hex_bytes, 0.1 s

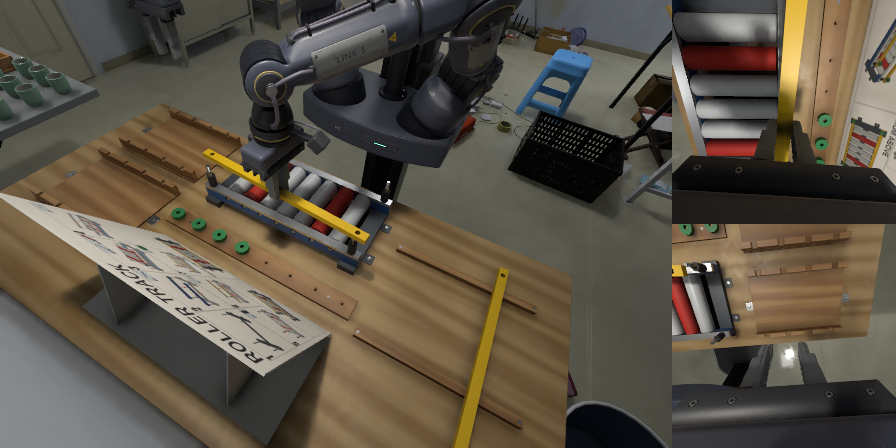R -346 311 724, 0 100 0, -88 0 48, 34. L -82 432 431, 0 100 0, -54 0 -84, 17. Camera 1372, 5 77 63, 100 -7 0

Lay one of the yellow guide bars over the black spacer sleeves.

800800800800800800B0A7DE7FA8218068047CFFFF
